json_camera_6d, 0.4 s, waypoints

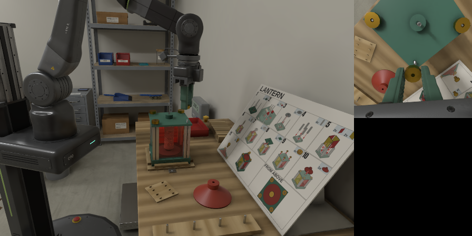R 30 -43 716, -3 94 33, 44 -28 85, 24. Base. Camera 406, 3 -95 -32
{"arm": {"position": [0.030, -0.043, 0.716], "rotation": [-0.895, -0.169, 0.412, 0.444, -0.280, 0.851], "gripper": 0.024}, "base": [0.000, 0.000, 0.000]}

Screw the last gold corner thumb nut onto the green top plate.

{"arm": {"position": [0.025, -0.022, 0.727], "rotation": [-0.950, -0.128, 0.284, 0.310, -0.301, 0.902], "gripper": 0.015}, "base": [0.000, 0.000, 0.000]}
